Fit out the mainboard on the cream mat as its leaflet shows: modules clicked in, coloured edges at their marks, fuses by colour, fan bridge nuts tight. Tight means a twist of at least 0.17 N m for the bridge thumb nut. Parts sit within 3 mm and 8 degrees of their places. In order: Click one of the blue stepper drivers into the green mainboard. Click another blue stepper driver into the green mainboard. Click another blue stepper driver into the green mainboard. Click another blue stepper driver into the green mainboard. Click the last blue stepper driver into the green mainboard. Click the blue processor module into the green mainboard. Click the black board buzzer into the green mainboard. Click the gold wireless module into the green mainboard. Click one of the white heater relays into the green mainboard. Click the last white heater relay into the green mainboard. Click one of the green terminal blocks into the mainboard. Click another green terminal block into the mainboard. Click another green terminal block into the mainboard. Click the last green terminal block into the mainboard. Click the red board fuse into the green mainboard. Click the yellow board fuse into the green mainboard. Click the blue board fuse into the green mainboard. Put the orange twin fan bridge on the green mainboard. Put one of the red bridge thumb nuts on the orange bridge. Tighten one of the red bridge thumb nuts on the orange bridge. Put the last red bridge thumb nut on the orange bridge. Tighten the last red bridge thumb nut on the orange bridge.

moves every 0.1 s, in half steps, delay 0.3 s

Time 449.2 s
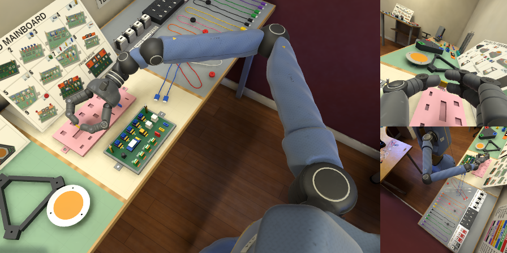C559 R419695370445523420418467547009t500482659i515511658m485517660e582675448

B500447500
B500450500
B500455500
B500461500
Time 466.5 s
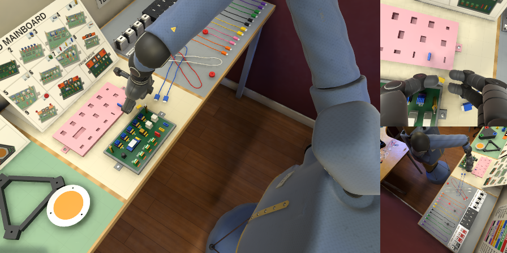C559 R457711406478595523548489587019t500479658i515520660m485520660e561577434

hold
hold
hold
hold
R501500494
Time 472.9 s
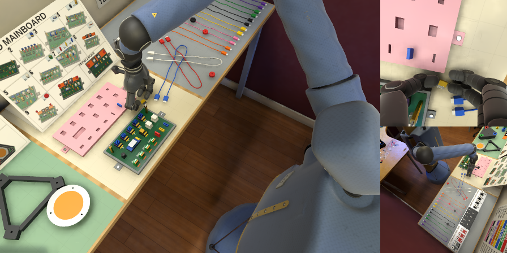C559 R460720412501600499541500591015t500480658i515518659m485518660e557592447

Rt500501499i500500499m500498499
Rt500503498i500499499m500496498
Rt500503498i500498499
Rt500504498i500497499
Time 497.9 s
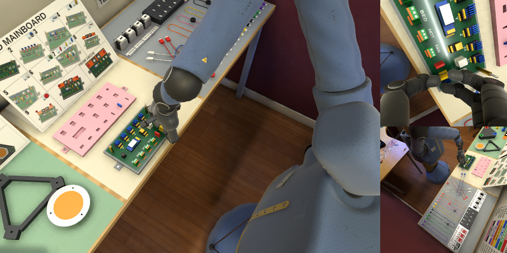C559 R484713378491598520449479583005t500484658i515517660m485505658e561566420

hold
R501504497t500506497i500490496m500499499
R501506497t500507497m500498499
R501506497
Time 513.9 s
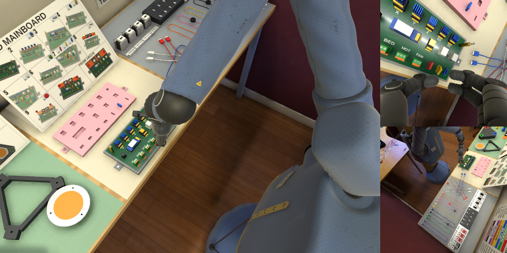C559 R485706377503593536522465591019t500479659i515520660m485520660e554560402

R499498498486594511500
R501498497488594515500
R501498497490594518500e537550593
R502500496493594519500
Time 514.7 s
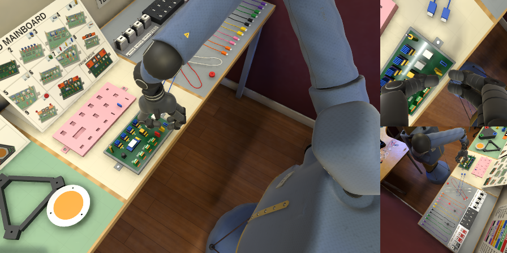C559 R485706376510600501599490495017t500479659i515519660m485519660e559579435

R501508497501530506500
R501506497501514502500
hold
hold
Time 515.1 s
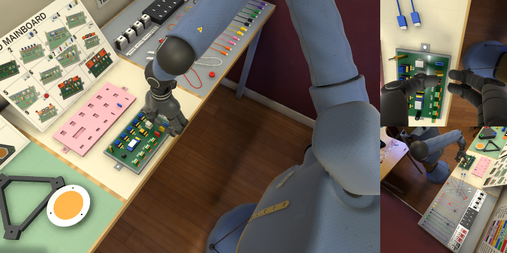C559 R485707376500600499587499450017t500479659i515519660m485519660e564584444

R502502499501502502500
R502506499
R501508497500502500500
R501506497
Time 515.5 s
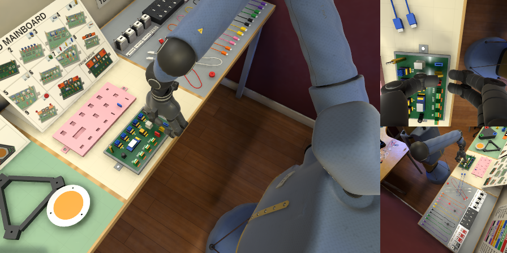C559 R485708376500600499585500447017t500479659i515519660m485519660e564585444

R501504497
R501502497
R502504496
hold
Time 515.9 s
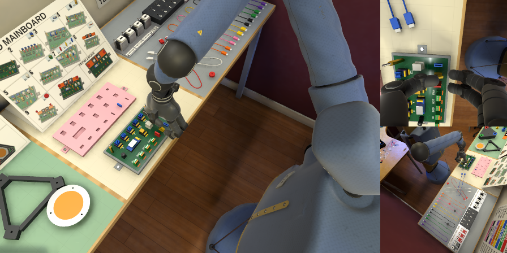C559 R485710376500600499584500445017t500479658i515519660m485519660e563586445

R503504498500500500500t500501501
hold
hold
R501504497t500501502
hold
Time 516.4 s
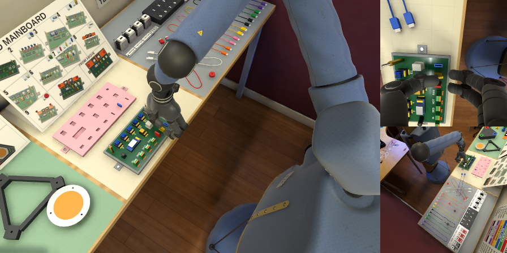C559 R485710376499600499584500445017t500479658i515519660m485519660e563586445

R501506497
R501508497
R502508499
R502510499t500499503
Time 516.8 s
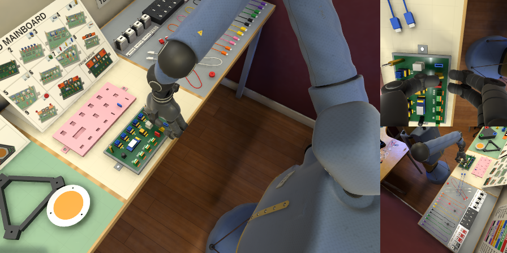C559 R485710376499600499584501445016t500480658i515519660m485519660e563586445

hold
Rt500498504
Rt500497504
Rt500497505
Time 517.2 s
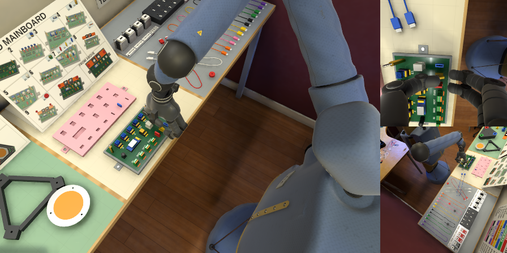C559 R484710376499600499584501445015t500482657i515519660m485519660e563587445

Rt500496505
R501506497e498502501
R499506498
R499504498t500495505
R497504499
R497504499t500494505
R497504499t500494505
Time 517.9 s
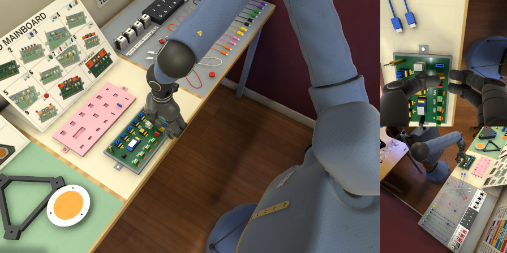C559 R484710376499600499584501445014t500482657i515519660m485519660e563586445

Rt500493505
hold
R502506499
hold
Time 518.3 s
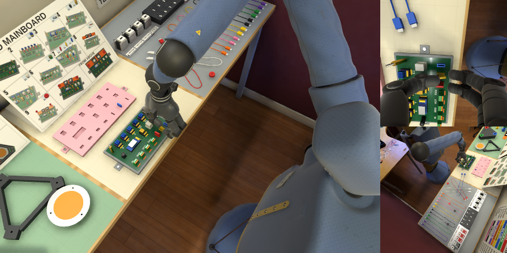C559 R484710376499600499584501445015t500481659i515519660m485519660e563586445

hold
R502504496t500499502
Rt500501501
Rt500502500
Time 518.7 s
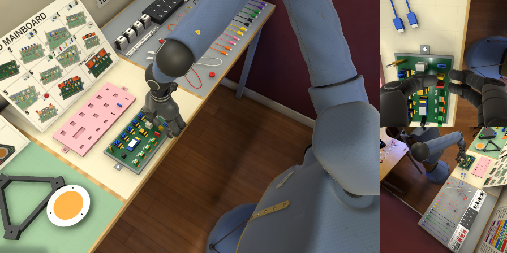C559 R483710377499600499584501445021t500476661i515519660m485519660e563586445

Rt500503499
Rt500504499
R504502495t500505498
R506502494t500506498
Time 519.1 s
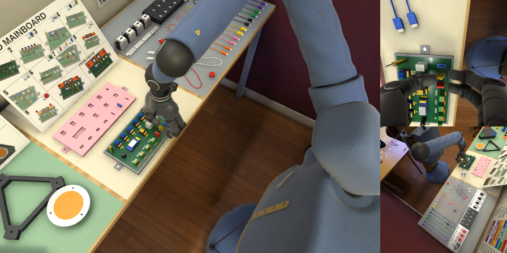C559 R483710377499600499584501445022t500475662i515519660m485519660e563586445

R507502493t500506498
R506502494
hold
hold
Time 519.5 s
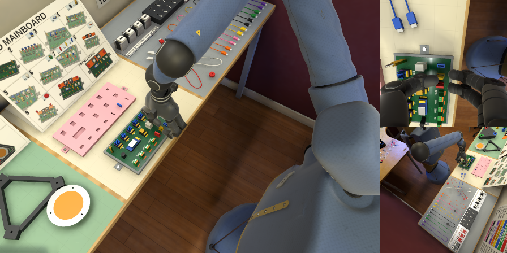C559 R484710376499600499584500445017t500479659i515519660m485519660e563586445

hold
Rt500499501
Rt500498502
Rt500497502
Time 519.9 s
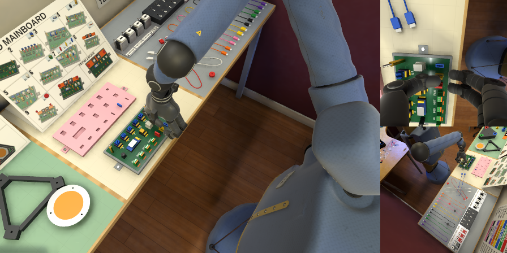C559 R484710376499600499584500445014t500483657i515519660m485519660e563586445

hold
Rt500496502
Rt500496503
hold
hold
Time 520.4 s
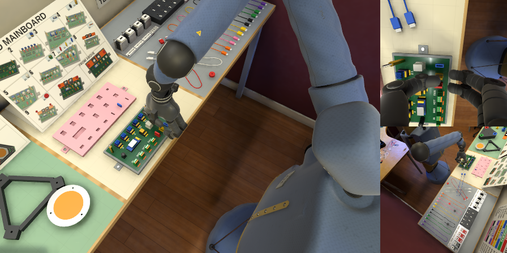C559 R484710376499600499584500445014t500482657i515519660m485519660e563586445

Rt500496503
hold
R502504496
R502506496
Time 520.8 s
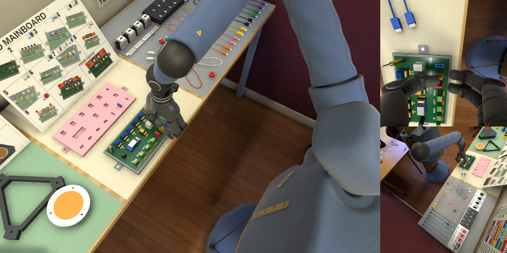C559 R484710376499600499584500445016t500481658i515519660m485519660e563586445

R501508497t500497503
R500508500
R500510500
R499510498
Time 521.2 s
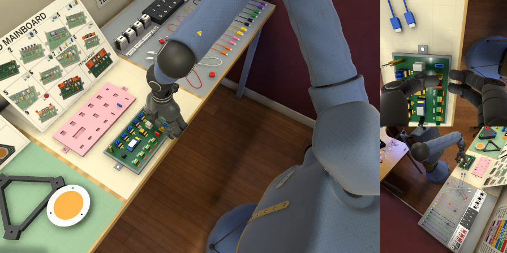C559 R484710376499600499584500445016t500480658i515519660m485519660e563586445

hold
Rt500496505
hold
hold
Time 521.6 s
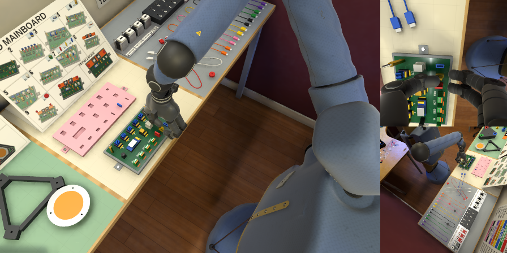C559 R484711376499600499584500445015t500481657i515519660m485519660e563587445

Rt500495505
R502508496
R504508495t500495506
R505508497t500494506
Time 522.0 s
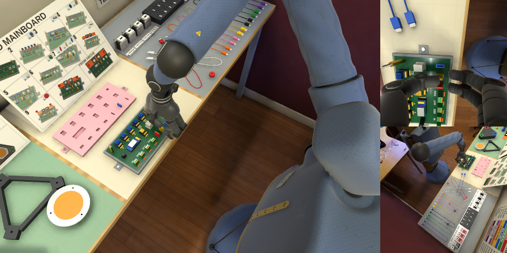C559 R484711376499600499584501445015t500481657i515519660m485519660e563587445

R505510497
hold
hold
hold
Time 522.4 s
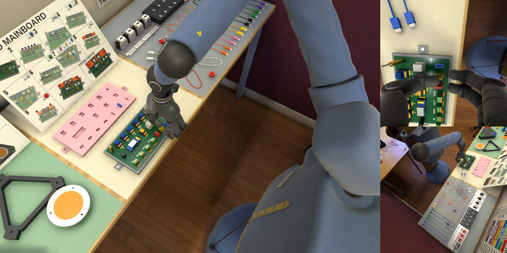C559 R484711376499600499584501445016t500480657i515519660m485519660e563587445

R504512495502500503500
R504514495504500507500t500496506
R505516497504500507500
R505518497503500505500
R504522495
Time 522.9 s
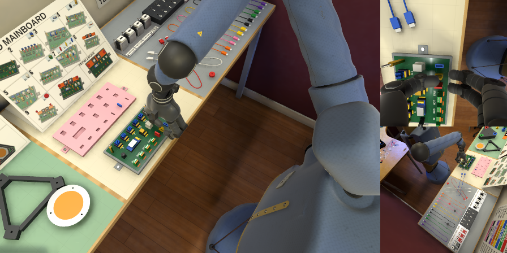C559 R484711376497600500584502445017t500480657i515519660m485519660e563586445

R504524495
R502522499
R503520498
hold
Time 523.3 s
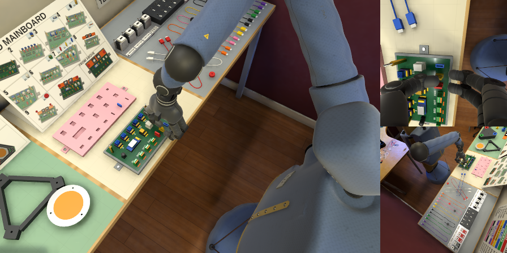C559 R485712376492600503583508445016t500480657i515519660m485519660e564586445

hold
R503508498e496500498
R503494498501498497500t500494507e502494496
R500476500501492497500t500494507e511492498
R492462505499482498500e520490502
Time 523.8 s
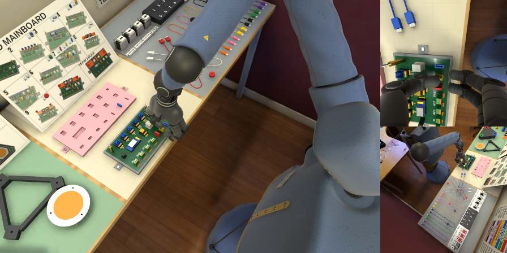C559 R485712376492600503583508445015t500481656i515519660m485519660e564587445

R477456512498458497500t500500499e521488503
R467460518498436497500t500503496i500501500e520484497
R461470524497424495500t500503496e513478487
R459478528497420495500m500501500e503480482
